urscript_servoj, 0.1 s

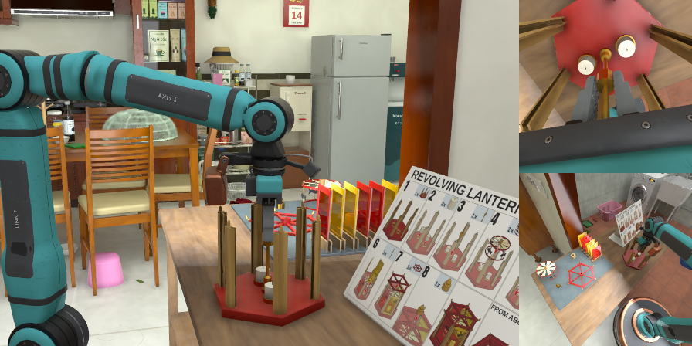R joints 33 -8 109 0 78 166, 492 -280 143, 0 0 -100, -33 -94 0, 21. Camera 124 -1265 491, 33 92 -21, 94 -33 1
servoj([0.5765, -0.1326, 1.9078, 0.0020, 1.3663, 2.9035])
rq_move(206)

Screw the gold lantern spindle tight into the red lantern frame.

servoj([0.5771, -0.1315, 1.9090, 0.0021, 1.3653, 2.9029])
rq_move(183)
